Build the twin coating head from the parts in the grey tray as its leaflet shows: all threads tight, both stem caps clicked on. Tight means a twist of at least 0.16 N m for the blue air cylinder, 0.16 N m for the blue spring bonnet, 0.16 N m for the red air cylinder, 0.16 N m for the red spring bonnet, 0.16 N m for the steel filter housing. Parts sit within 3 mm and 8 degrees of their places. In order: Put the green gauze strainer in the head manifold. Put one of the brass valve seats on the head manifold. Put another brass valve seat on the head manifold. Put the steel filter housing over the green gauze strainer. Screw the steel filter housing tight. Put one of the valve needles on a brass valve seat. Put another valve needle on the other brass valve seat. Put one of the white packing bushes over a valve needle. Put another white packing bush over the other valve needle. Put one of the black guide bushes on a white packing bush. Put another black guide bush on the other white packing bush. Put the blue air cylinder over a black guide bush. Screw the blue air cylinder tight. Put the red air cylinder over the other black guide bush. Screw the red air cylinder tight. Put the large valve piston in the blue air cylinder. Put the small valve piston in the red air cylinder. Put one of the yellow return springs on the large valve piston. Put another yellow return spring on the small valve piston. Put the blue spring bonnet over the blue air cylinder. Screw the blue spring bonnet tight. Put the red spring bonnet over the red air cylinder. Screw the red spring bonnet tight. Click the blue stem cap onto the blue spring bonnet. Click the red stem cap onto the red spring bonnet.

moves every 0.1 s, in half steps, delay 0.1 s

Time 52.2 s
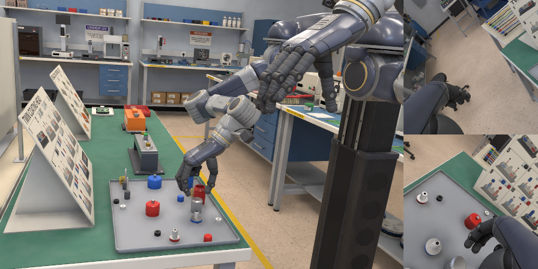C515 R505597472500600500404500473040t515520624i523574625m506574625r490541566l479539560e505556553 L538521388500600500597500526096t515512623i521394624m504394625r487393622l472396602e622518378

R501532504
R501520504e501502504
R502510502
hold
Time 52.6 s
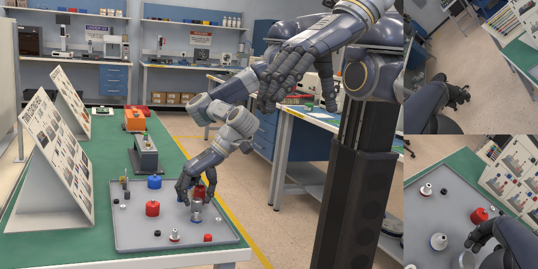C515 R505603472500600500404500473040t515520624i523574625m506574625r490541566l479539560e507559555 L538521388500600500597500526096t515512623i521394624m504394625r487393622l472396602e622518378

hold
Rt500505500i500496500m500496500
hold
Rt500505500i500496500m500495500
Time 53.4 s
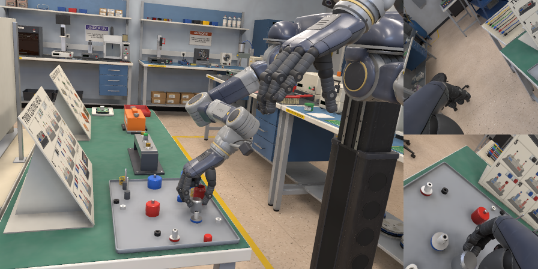C515 R505604472500600500404500473026t515526625i523567625m506567625r490541566l479539560e507558555 L538521388500600500597500526096t515512623i521394624m504394625r487393622l472396602e622518378

Rt500502500i501500500m500499500
Rt501510498i500500499m500498499r500500499l500501499
Rt501515497i499497499m500495498r500500497l501500497
Rt501510498i499495499l501500497
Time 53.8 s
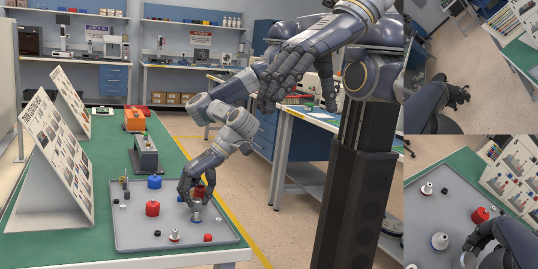C515 R505604472500600500404500473024t515527624i524566625m506566625r490541565l479539559e507558555 L538521388500600500597500526096t515512623i521394624m504394625r487393622l472396602e622518378

Rt500509498i499494499m500494498r500500497l501500497
Rr500500497l501500497
hold
Rt500510497r500500497l500500498
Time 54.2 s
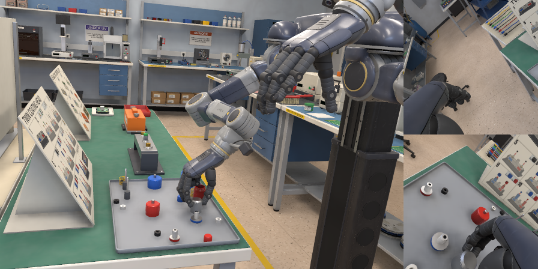C515 R505604472500600500404500473024t515527624i524565625m506565625r490540561l480539555e507558555 L538521388500600500597500526096t515512623i521394624m504394625r487393622l472396602e622518378

R501496504t500511497i499494498l500500498
R501486504500498502500r499501497l500501498
R501472504500496502500m500494498
R498448511500486500500r500501498l500501499
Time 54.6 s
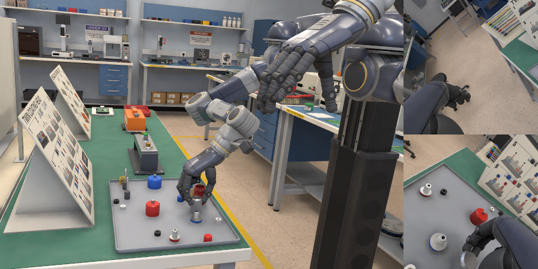C515 R505602473500600500404500472023t515527624i524565625m506566625r490541558l479540552e507558555 L538521388500600500597500526096t515512623i521394624m504394625r487393622l472396602e622518378

R492426522500476500500t501513497m499493498r500501498l500501499e478460538
R482422540500468500500i499494498e481450564
R477428553500466500500r500501499l500501499e491452587
R472440562500464500500m500493497r500502499e507456600
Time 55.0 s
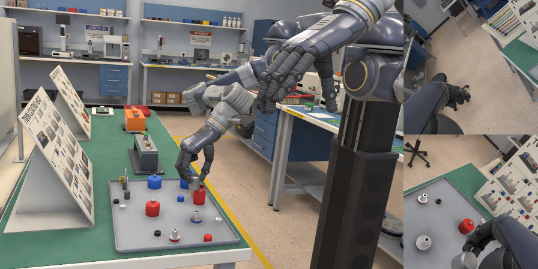C515 R502587478499600500411500455023t515527624i523565625m506565625r490542556l479541551e503551562 L538521387500600500597500526096t515512623i521394624m504394625r487393622l472396602e622518378

R470450564500464500500e520458606
R469460566500464498500e534460606
R469466566500466498500e542460602
R469472566500466500500e548462591
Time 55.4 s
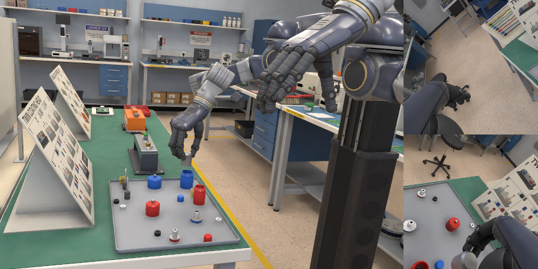C515 R495577492500600500426500433023t515527624i523565625m506565625r490543556l478541551e507541585 L538521388500600500597500526096t515512623i521394624m504394625r487393622l472396602e623518378

R469476566500464500500e552464580
R469480566500464500500
R469482566500464500500
R469484566500464500500
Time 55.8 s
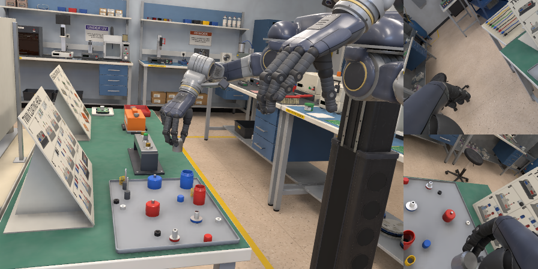C515 R488572506500600500446500416023t515527624i523565625m506565625r490543556l478541551e518534603 L538521388500600500597500526096t515512623i521394624m504394625r487393622l472396602e622518378

R469486566500464500500
R469488566500464500500
R471490566500462500500
R471494566500462500500e511500506
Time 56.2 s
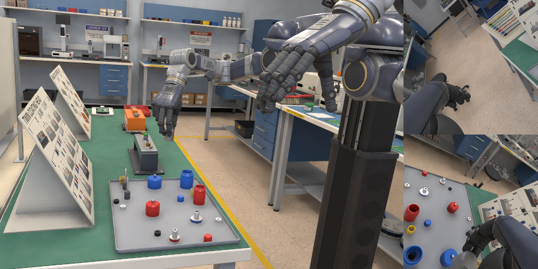C515 R481570521500600500471500404023t515527624i523565625m506565625r490543556l478541551e527532610 L538521388500600500597500526096t515512623i521394624m504394625r487393622l472396602e622518378

R469494568500464500500e505498503
R467496569500464500500e496496499
R467498571500464500500e487494494
R465500571500464500500e482494491
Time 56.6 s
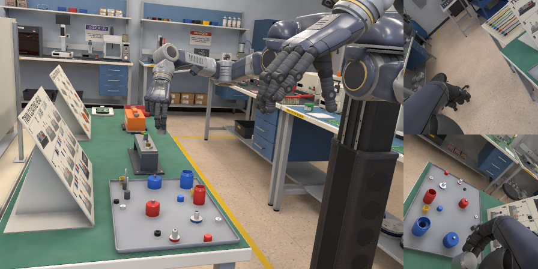C515 R473569535500600499497499400023t515527624i523565625m506565625r490543556l478541551e529532611 L538521388500600500597500526096t515512623i521394624m504394625r487393622l472396602e622518378

R464504573500464500500e476488488
R463508577502464502500e471486485
R461512580502464502500e466482481
R463520577502466500500e466484477
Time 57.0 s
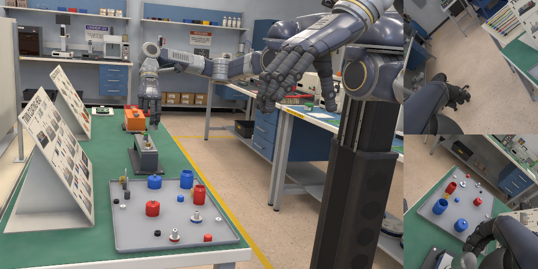C515 R465570552500600499524499403023t515527624i523565625m506565625r490543556l478541551e524530609 L538521388500600500597500526096t515512623i521394624m504394625r487393622l472396602e622518378

R467524571502470500500e465488476
R476522551502480502500e472492480
R487518531500490502500e484496489
R496510513
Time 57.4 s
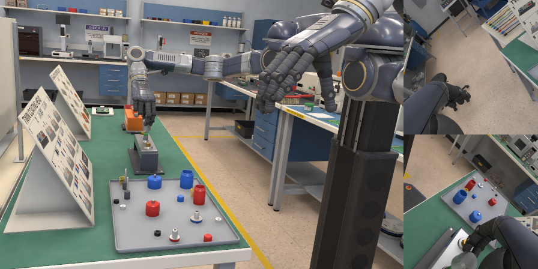C515 R458575565500600499542499409023t515527624i523565625m506565625r490543556l478541551e518528604 L537521388500600500597500526096t515512623i521394624m504394625r487393622l472396602e622518378

R503502504502498500500
hold
R502498500
hold
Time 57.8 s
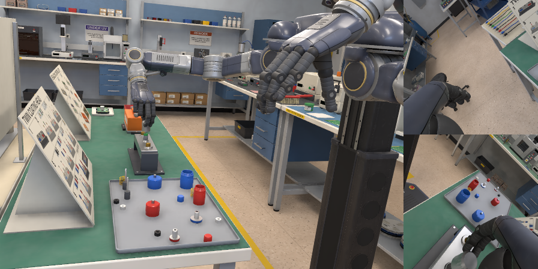C515 R458576566500600500543500410023t515527624i523565625m506565625r490543556l478541551e517528603 L538521388500600500597500526096t515512623i521394624m504394625r487393622l472396602e622518378

hold
hold
R502498500
Rt502514496i500495499
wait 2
R504508499
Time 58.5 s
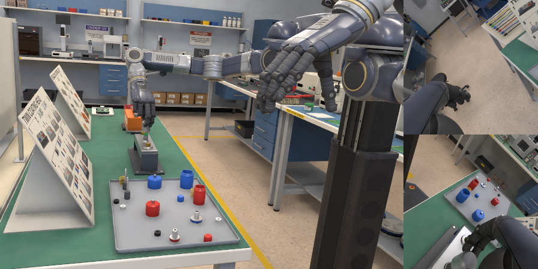C515 R458576566500600500543500410023t515528624i524565625m506565625r490543556l478541551e517528603 L538521388500600500597500526096t515512623i521394624m504394625r487393622l472396602e622518378

R504516499
R502520500
R502522500
R502524500
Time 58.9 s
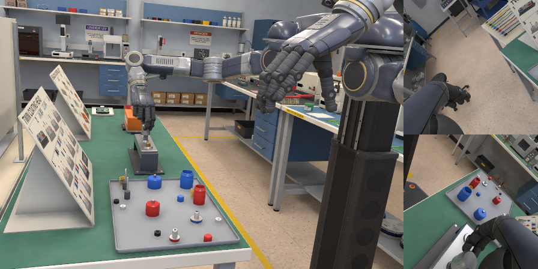C515 R458580566500600500543500410023t515528624i524565625m506565625r490543556l478541551e517529603 L538521388500600500597500526096t515512623i521394624m504394625r487393622l472396602e622518378

R502524500
R502518500
R502512500
hold
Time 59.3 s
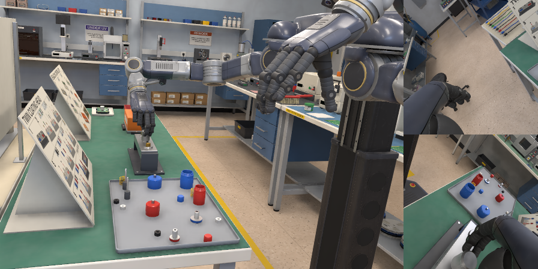C515 R458585566500600500543500410023t515528624i524565625m506565625r490543556l478541551e517532602 L538521388500600500597500526096t515512623i521394624m504394625r487393622l472396602e622518378

hold
R504500499500522500500
R504500499500548500500e542514529
R502500500500576502500
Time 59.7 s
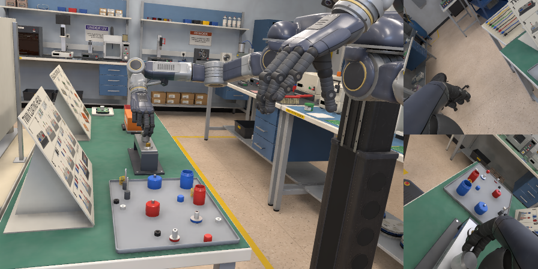C515 R458585566500600500532500405023t515527624i524565625m506565625r490543556l478541551e519533603 L537521388500600500597500526096t515512623i521394624m504394625r487393622l472396602e622518378

R502500500500596502500e587528546
R502500500498604500500
R502500500498604500500e587518534
R502500500500600500500
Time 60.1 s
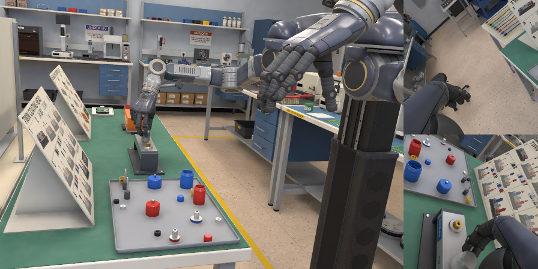C515 R458585566500600500463500407022t514528624i524565625m506565625r490543556l478541551e535538612 L538521388500600500597500526096t515512623i521394624m504394625r487393622l472396602e622518378

R502500500500594500500
R502500498498590500500e540534497
R502502500500588500500e524548486
R502502500500590500500
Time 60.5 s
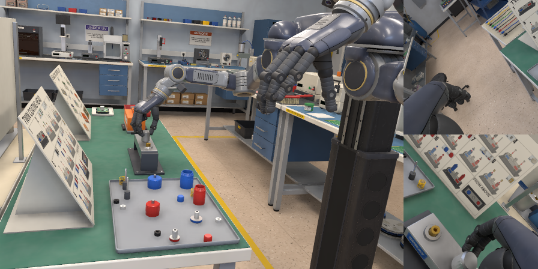C515 R458585566500600500412500452022t514528624i524564625m506565625r490543556l478541551e548542616 L538521388500600500597500526096t515512623i521394624m504394625r487393622l472396602e622518378

R502500500500594500500
R500500500500598500500
R500500500502602500500
R500500500502606500500e421524451
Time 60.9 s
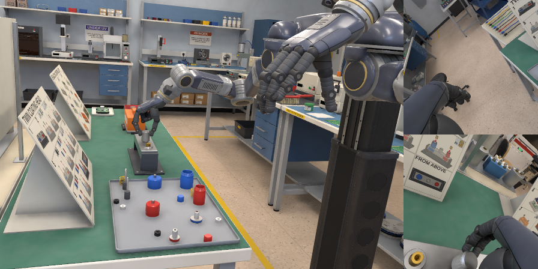C515 R458585566500600499402500521022t513528624i524564625m506565625r490543556l478541551e546550611 L538521388500600500597500526096t515512623i521394624m504394625r487393622l472396602e622518378

R500500500502608498500
R500500502502604498500e412512434
R502500502502590498500t505514497
R502500500502574498500e438488458
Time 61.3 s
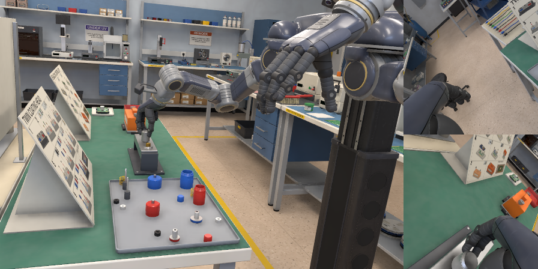C515 R458585565499600499444500583022t513528624i524564625m506565625r490543556l478541551e529554599 L538521388500600500597500526096t515512623i521394624m504394625r487393622l472396602e622518378

R502502500500564498500e432428493
R502502500500572498500e420374508
R502502502501586496500t504512497i498494498m500492497e417362490
R500500502501588496500e432394469
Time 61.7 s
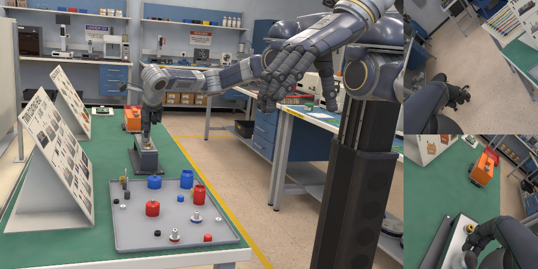C515 R458585565498600499494500600022t515528624i524565625m506565625r490543556l478541551e515541596 L538521388500600500597500526096t515512623i521394624m504394625r487393622l472396602e622518378

R500498502500574498500e456432469
R502500502500552498500t502507499i500496500m500496499e474460476
R502500502498526498500t500501500i500499500m500499500e485476486
Rt500499500i500501500m500501500
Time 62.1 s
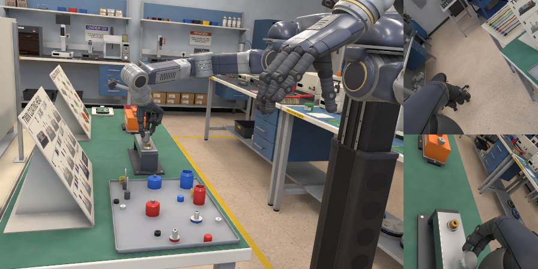C515 R458585565499600501540500592023t515528624i524565625m506565625r490543556l478541551e505524590 L538521388500600500597500526096t515512623i521394624m504394625r487393622l472396602e622518378

Rt500498500i500503500m500503500
R502500500500498498500t501497500i500504500m500504500
R502498500500496498500t501495500i500505500m500505500r500499502l500499501
R502498502500486500500t500496500r500498504l500499503
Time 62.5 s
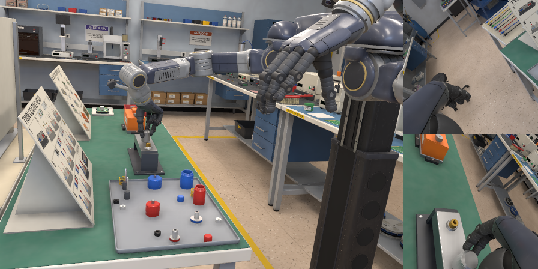C515 R458586565500600500540501591030t515525624i524569625m506569625r490543556l478541551e504523590 L538521388500600500597500526096t515512623i521394624m504394625r487393622l472396602e622518378

R502498502500466500500r500496505l501498507
R502498502500442500500t500499500i500501500r500498506e514478524
R502498502500418500500m501501500r500500504l500500503
R502498502500402500500r500501503l500500502e537464548
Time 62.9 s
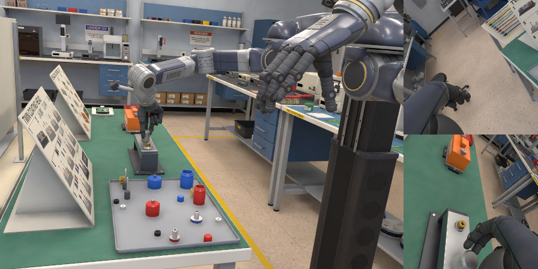C515 R458585565500600500509500600036t515521624i524572625m506572625r490540562l479539557e506521593 L538521388500600500597500526096t515512623i521394624m504394625r487393622l472396602e623518378

R502498502500396502500r500500502l500500502e548456557
R502500502500394502500r500500502
R502500502500394500500e571464561
R502498502498396500500
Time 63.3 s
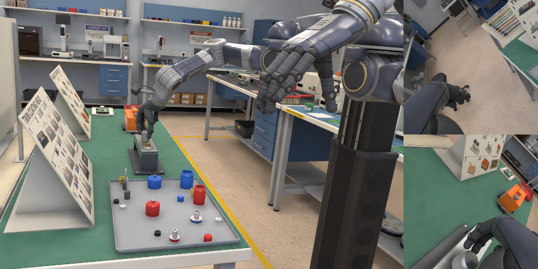C515 R458586565500600500435500576036t515521624i524572625m507573625r490540565l479539559e517513605 L538521388500600500597500526096t515512623i521394624m504394625r487393622l472396602e622518378

R502498500498396500500e584466553
R502498500498402500500r500500501
R502498502498414500500e552460521
R500500502498426500500
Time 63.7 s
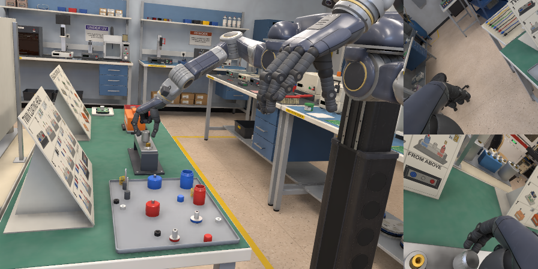C515 R459586565501600500401501511036t515521624i524572625m507573625r490541566l479539559e533505616 L538521388500600500597500526096t515512623i521394624m504394625r487393622l472396602e622518378

R498498502498436500500e511450496
R498498502498448502500
R496496503498456502500
R498498502500458500500
